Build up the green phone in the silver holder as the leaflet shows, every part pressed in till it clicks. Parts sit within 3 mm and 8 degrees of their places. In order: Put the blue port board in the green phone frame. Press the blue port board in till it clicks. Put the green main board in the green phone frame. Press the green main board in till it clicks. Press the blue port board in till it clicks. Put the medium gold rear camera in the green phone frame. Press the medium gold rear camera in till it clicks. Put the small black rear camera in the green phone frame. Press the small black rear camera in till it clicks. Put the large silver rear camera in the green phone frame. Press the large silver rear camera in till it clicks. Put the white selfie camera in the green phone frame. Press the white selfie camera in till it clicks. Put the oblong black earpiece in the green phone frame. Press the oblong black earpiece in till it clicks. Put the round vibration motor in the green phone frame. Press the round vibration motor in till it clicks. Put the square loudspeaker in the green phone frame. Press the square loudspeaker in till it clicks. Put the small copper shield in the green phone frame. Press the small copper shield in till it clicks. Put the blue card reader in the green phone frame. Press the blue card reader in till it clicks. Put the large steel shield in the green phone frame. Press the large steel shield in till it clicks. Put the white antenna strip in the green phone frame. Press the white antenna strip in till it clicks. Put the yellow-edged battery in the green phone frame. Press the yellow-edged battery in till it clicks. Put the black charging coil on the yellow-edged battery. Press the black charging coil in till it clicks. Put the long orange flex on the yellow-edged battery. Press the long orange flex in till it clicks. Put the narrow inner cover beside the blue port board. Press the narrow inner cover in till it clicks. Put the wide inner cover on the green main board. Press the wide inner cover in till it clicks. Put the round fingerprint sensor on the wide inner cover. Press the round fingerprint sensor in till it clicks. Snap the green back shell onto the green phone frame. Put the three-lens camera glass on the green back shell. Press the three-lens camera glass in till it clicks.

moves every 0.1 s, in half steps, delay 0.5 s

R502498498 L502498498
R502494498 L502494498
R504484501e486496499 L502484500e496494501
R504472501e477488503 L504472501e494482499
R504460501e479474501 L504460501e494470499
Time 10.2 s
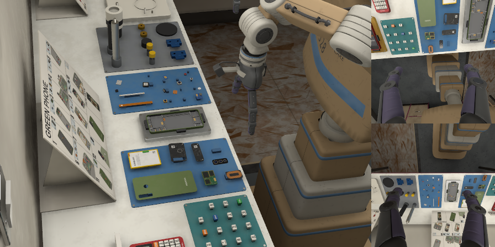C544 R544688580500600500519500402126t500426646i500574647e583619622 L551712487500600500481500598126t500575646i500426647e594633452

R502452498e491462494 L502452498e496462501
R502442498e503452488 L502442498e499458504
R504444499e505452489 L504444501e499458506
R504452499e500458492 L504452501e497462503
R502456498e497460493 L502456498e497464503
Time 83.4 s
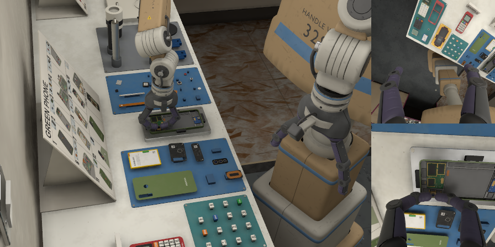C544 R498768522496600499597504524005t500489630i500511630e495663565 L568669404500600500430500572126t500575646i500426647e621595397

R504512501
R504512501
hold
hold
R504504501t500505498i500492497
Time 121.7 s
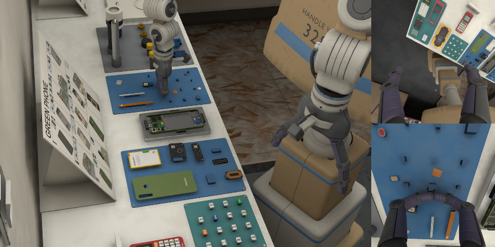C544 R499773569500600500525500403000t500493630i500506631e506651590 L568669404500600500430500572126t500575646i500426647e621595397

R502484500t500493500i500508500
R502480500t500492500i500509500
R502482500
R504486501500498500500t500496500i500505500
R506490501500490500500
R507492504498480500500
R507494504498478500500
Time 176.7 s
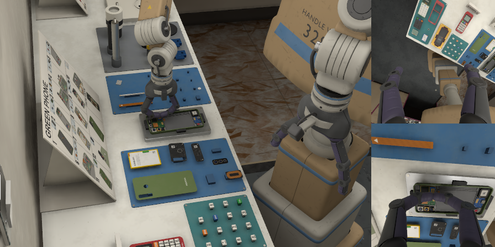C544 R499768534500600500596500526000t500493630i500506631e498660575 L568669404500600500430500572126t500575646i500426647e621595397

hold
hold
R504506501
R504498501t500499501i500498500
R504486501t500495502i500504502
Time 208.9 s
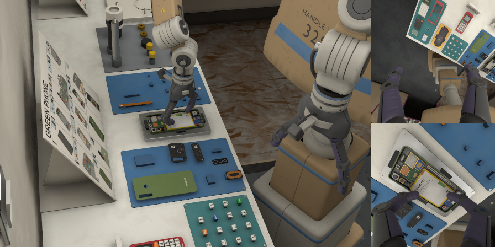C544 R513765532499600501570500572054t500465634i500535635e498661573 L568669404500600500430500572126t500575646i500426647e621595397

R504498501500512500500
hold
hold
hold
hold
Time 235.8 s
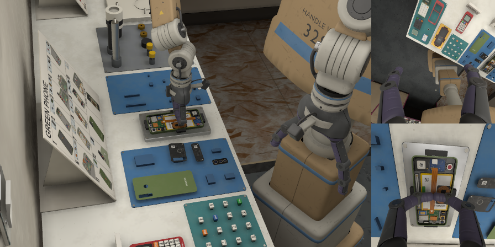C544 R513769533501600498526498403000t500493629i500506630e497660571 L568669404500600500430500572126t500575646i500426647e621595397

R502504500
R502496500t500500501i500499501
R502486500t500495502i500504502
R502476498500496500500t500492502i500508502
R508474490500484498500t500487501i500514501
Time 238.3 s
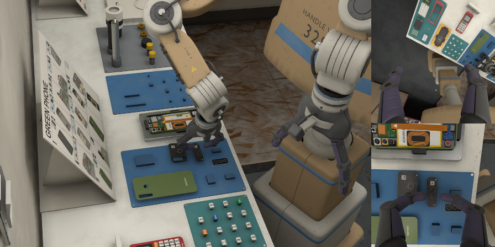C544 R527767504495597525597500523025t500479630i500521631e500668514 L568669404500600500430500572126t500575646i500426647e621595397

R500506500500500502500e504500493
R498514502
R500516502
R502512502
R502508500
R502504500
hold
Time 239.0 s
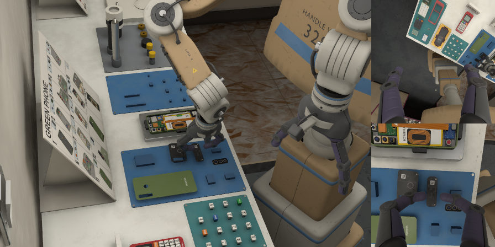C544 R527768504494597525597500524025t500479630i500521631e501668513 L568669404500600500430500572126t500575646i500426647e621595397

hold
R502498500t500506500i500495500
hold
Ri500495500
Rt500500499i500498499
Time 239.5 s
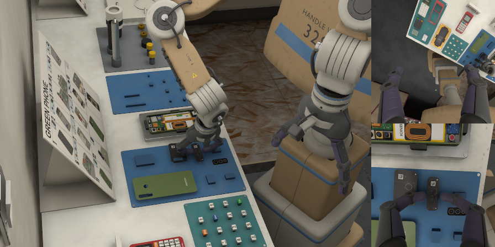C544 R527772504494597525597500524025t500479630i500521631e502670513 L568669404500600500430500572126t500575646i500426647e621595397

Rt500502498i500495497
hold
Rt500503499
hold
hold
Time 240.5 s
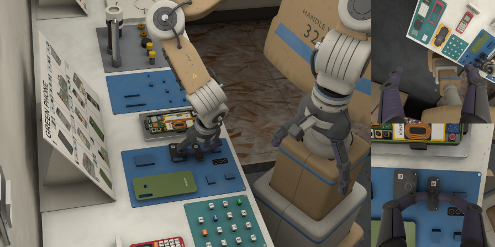C544 R527772504494597525597500524018t500483630i500517630e502670513 L568669404500600500430500572126t500575646i500426647e621595397

R501476551500500498500
R501482580501500496500
R500486600503500497500
R500494602503500497500
R500500590503500497500
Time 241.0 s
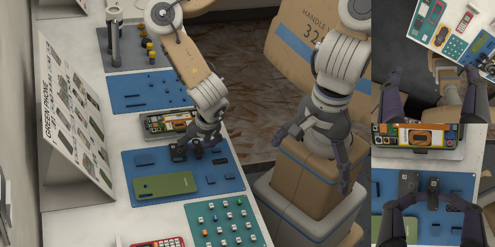C544 R527767504493597525597501524018t500483630i500517630e500668513 L568669404500600500430500572126t500575646i500426647e621595397

R500504574
R501506551502500498500
R501506533e496498526
R500504516e497496512
Re497496503
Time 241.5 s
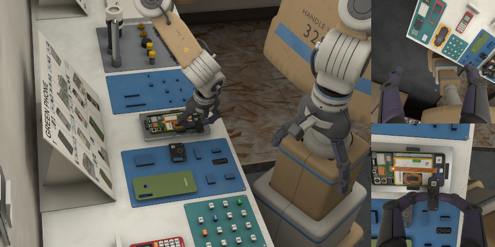C544 R527764527496597526597497524018t500483630i500517630e494666529 L568669404500600500430500572126t500575646i500426647e621595397

R503498503
hold
hold
hold
hold
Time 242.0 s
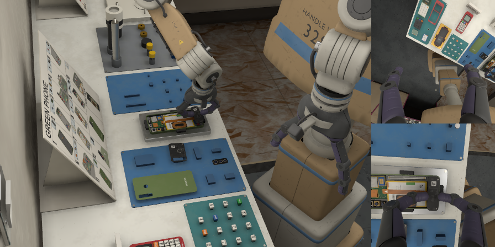C544 R526766537497596527597496524018t500483630i500517630e493666540 L568669404500600500430500572126t500575646i500426647e621595397

hold
R502504498
R500508498e505512503
R502508498e506514508
R502506500e506512510
hold
R502502500t500503499i500496499
Rt500501500i500499500
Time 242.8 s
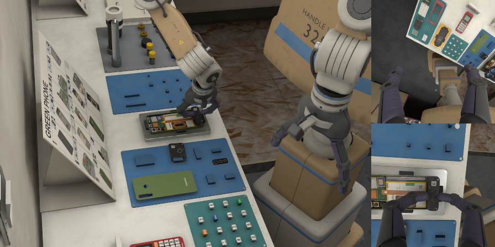C544 R527766537497596527597496524018t500483630i500517630e493666540 L568669404500600500430500572126t500575646i500426647e621595397

Rt500499500i500501500
Rt500496500i500503500
hold
hold
Ri500502500
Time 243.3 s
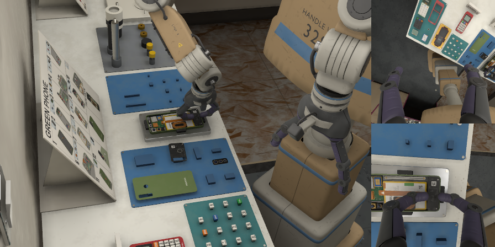C544 R526769537497596527597496524018t500483630i500517631e494668542 L568669404500600500430500572126t500575646i500426647e621595397

Ri500502500
hold
R502492498
R502488498i500499500
R504484501i500499500
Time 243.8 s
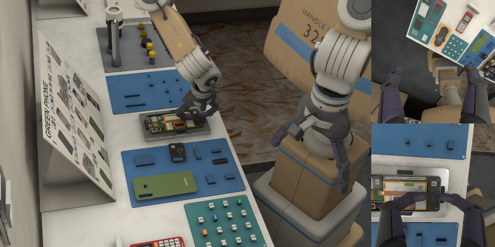C544 R526769537497596527597496524024t500479630i500520630e494668542 L568669404500600500430500572126t500575646i500426647e621595397

R504482501498500500500t500505500i500495500
R503486503484498497500
R505492503471498493500i500495500
R505496505467500493500t500503500i500495500
R503496505470500495500i500495500
R500496502478500497500t500503500i500495500
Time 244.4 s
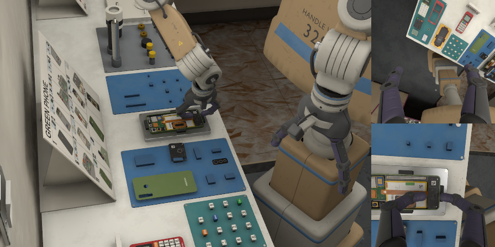C544 R526767537497596527597496524024t500479630i500520630e494668542 L568669404500600500430500572126t500575646i500426647e621595397

R500496500486500499500t500503500i500495500
Rt500504500i500495500
Rt500504500i500495500
Rt500504500i500495500
Rt500504500i500496500
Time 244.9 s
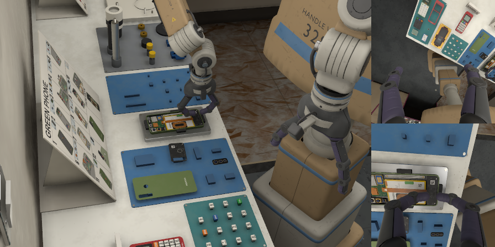C544 R527766537501600505597497525011t500485630i500513630e494662563 L568669405500600500430500572126t500575646i500426647e621595397

Rt500504500
Rt500500499i500499499
Rt500502498i500496498
Ri500495498
hold
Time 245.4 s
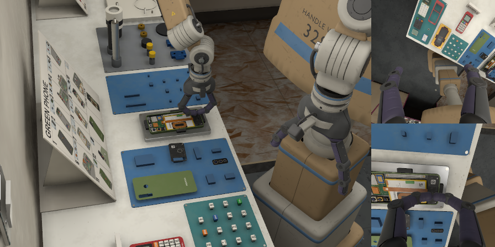C544 R527765537502600500597498526000t500491630i500506631e496660570 L568669404500600500430500572126t500575646i500426647e621595397

R502506500
R502516500
R504516501
R504510501
R502508500
R502510500t500506496i500491494
R502514500t500515490i500478483
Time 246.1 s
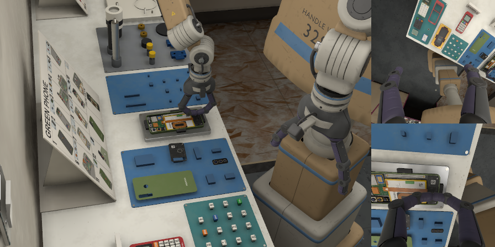C544 R527766537502600500597498525000t500492630i500505631e496660570 L568669404500600500430500572126t500575646i500426647e621595397

R502516500t500522483i500469470
R502518502t500522483i500468470
R502518502
Ri500468471
hold
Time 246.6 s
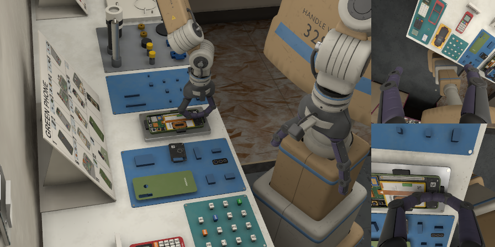C544 R527769537502600500597498526000t500492629i500504629e496662569 L568669404500600500430500572126t500575646i500426647e621595397

hold
R502508502t500519486i500471475
R502498502t500509494i500484489
R502486502t500496501i500503500
R500474498t500492503i500509503
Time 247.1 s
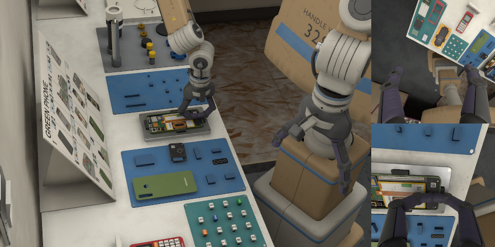C544 R527770537502600500597498526000t500494627i500504627e497662569 L568669404500600500430500572126t500575646i500426647e621595397

R495472474506502501500t500482503i500521503
R484476445511504505500t500478502i500525502
R470484413517506506500e472510359
R462488393523508507500
R460496393525508508500t500497500
R466504406521508507500
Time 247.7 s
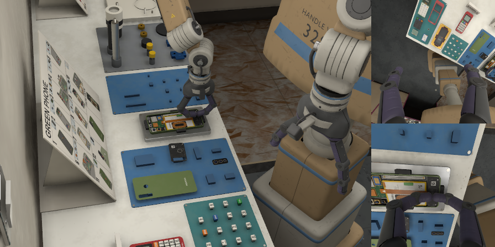C544 R526767537502600501597498525004t500488629i500509629e496661569 L567669405500600500430500572126t500575646i500426647e621595397

R476510425517506506500
R484510445511504505500
R489508465507502504500
R494504480
hold
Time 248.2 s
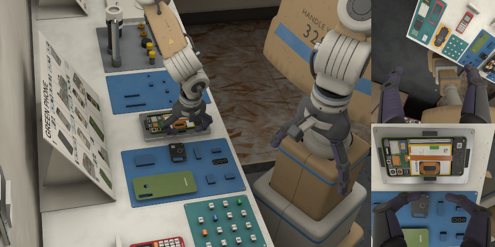C544 R517765514498599517598499519046t500468630i500531630e492663538 L567669404500600500430500572126t500575646i500426647e621595397

hold
R502498500
hold
R502498500
hold
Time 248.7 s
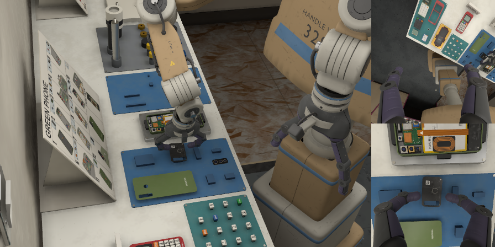C544 R513767503496597525599500516047t500468630i500531630e496665521 L568669404500600500430500572126t500575646i500426647e621595397

hold
hold
hold
R502498502502500500500
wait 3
R502506502
R500514502
R500516502
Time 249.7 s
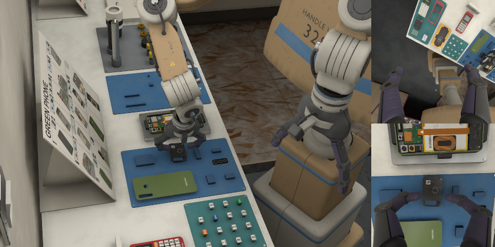C544 R513767503496597525599500516047t500468630i500531630e497666520 L568669404500600500430500572126t500575646i500426647e621595397

R502512500
R502508500
R502504500
hold
hold
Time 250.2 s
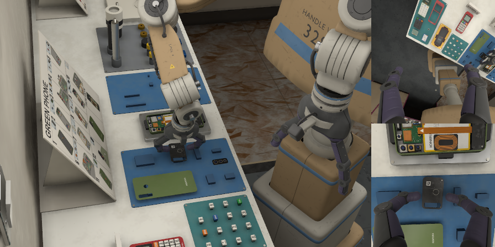C544 R513770503496597526599500516047t500468630i500531630e497667520 L568669404500600500430500572126t500575646i500426647e621595397

Rt500503500i500495500
hold
Rt500503500i500495500
Rt500503500i500499500
Rt500505499i500496499
Rt500501499i500498499
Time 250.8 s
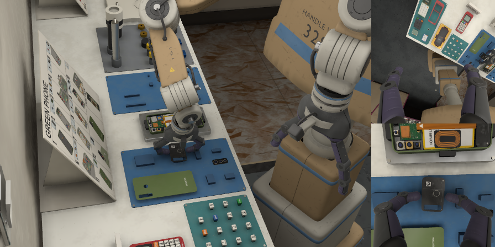C544 R513772503496597526599500516047t500468630i500531630e498668520 L568669404500600500430500572126t500575646i500426647e621595397

Rt500503498i500494498
hold
Rt500503499
Ri500494498
hold
hold
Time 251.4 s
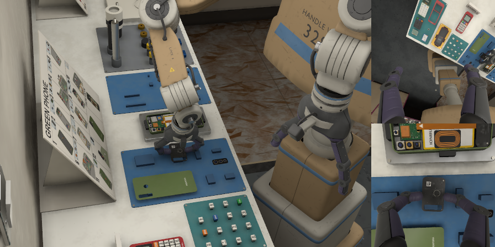C544 R513772503496597526599500516038t500472630i500527631e498668520 L568669404500600500430500572126t500575646i500426647e621595397

R502490500
R502482500
R502474502
R499472504
R489474520
R479478540500496502500
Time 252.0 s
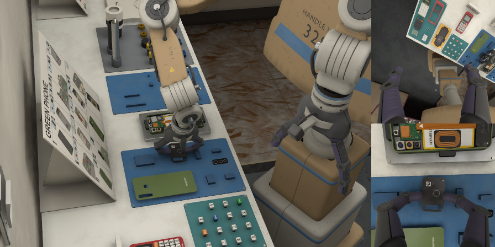C544 R513772503496597526599500516038t500472630i500527630e498668520 L568669404500600500430500572126t500575646i500426647e621595397

R463482565501492504500
R452486579501490504500
R452492579502490502500e481474567
R457498572502492502500
R467504554502494502500
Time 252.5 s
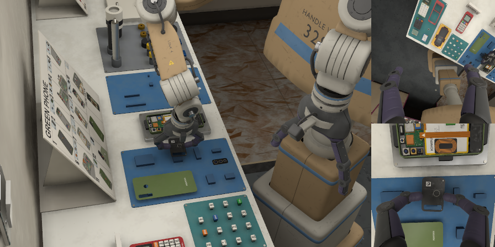C544 R512767505496597526599500516038t500472630i500527630e496665522 L568669404500600500430500572126t500575646i500426647e621595397

R477506540502496502500
R486504526502496502500
R495502513
R499500506
R502498502
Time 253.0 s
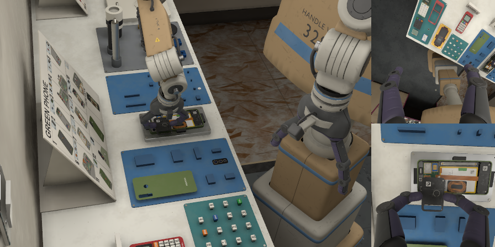C544 R500764523491596526597502524038t500472630i500527630e491659539 L568669405500600500430500572126t500575646i500426647e621595397

hold
hold
hold
hold
hold
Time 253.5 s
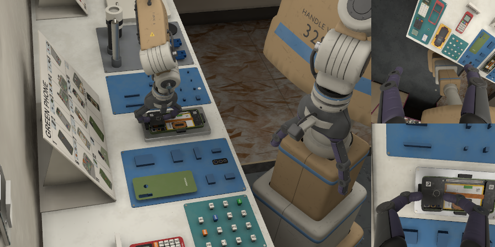C544 R496766529490596526596503527038t500472630i500527630e490659545 L568669404500600500430500572126t500575646i500426647e621595397

hold
hold
R502496498
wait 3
R502502500
R502508498498500500500
R502508498
R502504498
R504502501
Ri500495498
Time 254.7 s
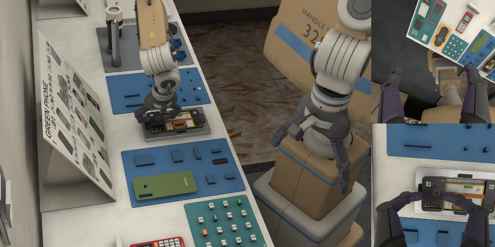C544 R496766529490596526596503527038t500472630i500527630e490659544 L568669404500600500430500572126t500575646i500426647e621595397

R502500500t500501500i500498500
R502498500t500499500i500501500
Rt500496500i500503500
Ri500504500
Ri500504500
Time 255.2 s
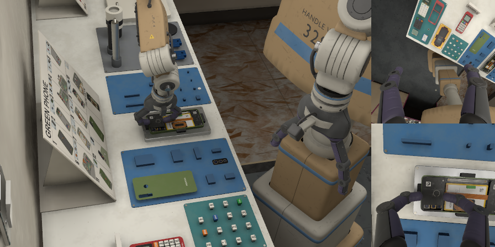C544 R496768529490596525596503527038t500472630i500527630e491660544 L568669404500600500430500572126t500575646i500426647e621595397

hold
hold
hold
R502492500
R502488500
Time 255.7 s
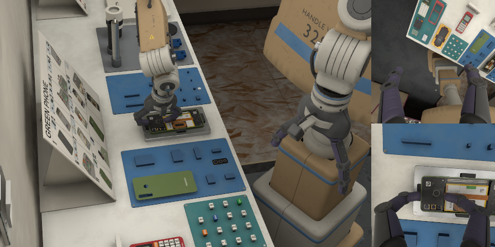C544 R496769529490596525596503527044t500468630i500529630e491660544 L568669404500600500430500572126t500575646i500426647e621595397

R502484498
R504482501498500500500t500505500i500494500
R504486501485500495500t500511500i500488500
R503492503472502490500t500510500i500488500
R503496503468502487500t500511500i500488500
R503496503472500488500t500508500i500495500
R502494500479500493500t500503500
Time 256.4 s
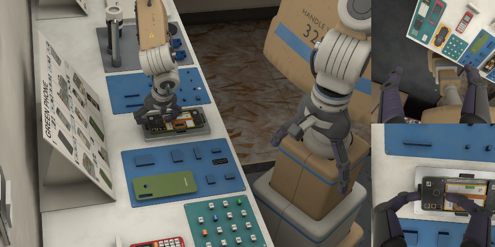C544 R496767529490596525596503527047t500468630i500531630e491659545 L568669404500600500430500572126t500575646i500426647e621595397

R502494500486500497500t500496499i500497499
R502496498t500499500i500498500
R502498500t500499499i500498499
Rt500504499i500495498
Rt500501500i500499500
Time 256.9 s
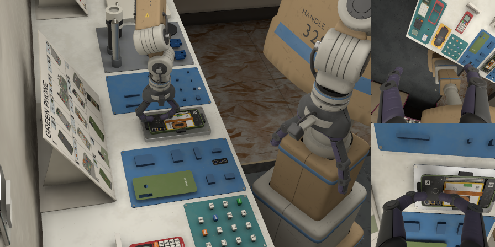C544 R497766529498600506597500526018t500482630i500517631e492655561 L568669405500600500430500572126t500575646i500426647e621595397

Rt500503499i500497499
Rt500504501i500497502
hold
Rt500504501i500496501
Rt500504500i500495500
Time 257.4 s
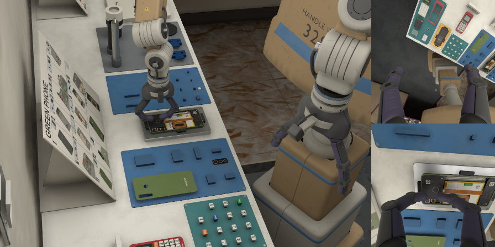C544 R497765529499600500597501526016t500482629i500514630e493654566 L568669404500600500430500572126t500575646i500426647e621595397

Rt500504500i500495500
Rt500504500i500495500
Rt500504500i500497500
Rt500504500
Rt500500499i500498499
